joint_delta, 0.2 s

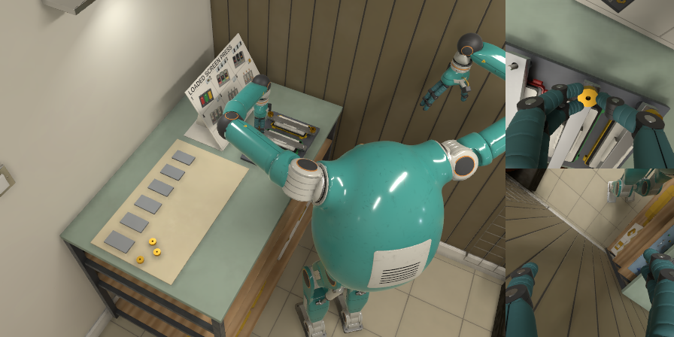R joints -20 110 65 122 -55 106 137, 267 -350 1153, 0 0 -100, 0 100 0, 126, tips 0 -75 146, 12 74 147, -12 74 147. L joints 84 51 -77 73 -91 78 18, 564 225 859, 0 -1 -100, 93 -37 0, 14, tips 0 16 145, 12 -16 146, -12 -14 146. Torso joints 472. Base. Camera -711 571 2262, 60 -15 -79, -23 -97 0

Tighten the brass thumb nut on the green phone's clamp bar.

R501500501500501501501500 L510504486504508492223486t500480491i500516494m500516494
